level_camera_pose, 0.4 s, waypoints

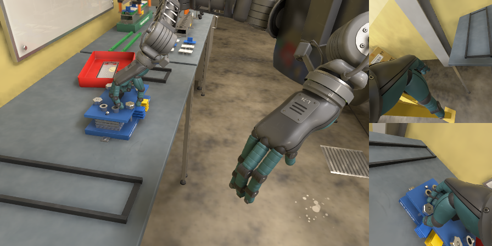R -149 449 760, 2 100 0, -98 2 -21, 37, tips 14 20 124, 23 71 125, 6 73 125, -10 41 64. L 145 304 324, 0 100 0, 85 0 53, 96, tips 15 12 123, 21 -106 124, 4 -106 125, -12 -107 122. Base. Camera 533, 3 56 83, 100 -5 0
R463612440502600500402502479037t500500500i500500500m500500500r500500500 L536576331500600500585500553096t500500500i500500500m500500500r500500500 B500500500

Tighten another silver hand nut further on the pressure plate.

R463612440502600500438501422037t501501500i501503500m501500500r500500502
